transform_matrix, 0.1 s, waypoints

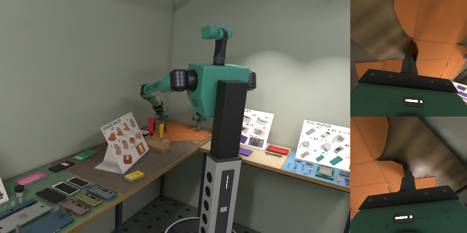R 695 -256 25, 0 2 -100, -12 -99 -2, 0. L 736 62 53, 7 -33 -94, -15 -94 32, 0. Base. Camera -1492 965 801, 88 -40 -26, -39 -92 7
right matrix: 0.993 -0.120 0.003 0.695 -0.120 -0.993 0.017 -0.256 0.001 -0.017 -1.000 0.025; gripper: 0.000
left matrix: 0.987 -0.145 0.066 0.736 -0.116 -0.936 -0.333 0.062 0.110 0.321 -0.941 0.053; gripper: 0.000
base: 0.000 0.000 0.000

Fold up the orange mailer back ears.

right matrix: 0.991 -0.098 0.091 0.695 -0.121 -0.948 0.294 -0.257 0.058 -0.302 -0.952 0.022
left matrix: 0.987 -0.139 0.076 0.730 -0.119 -0.966 -0.230 0.006 0.105 0.218 -0.970 0.023; gripper: 0.005
base: 0.001 0.000 0.000
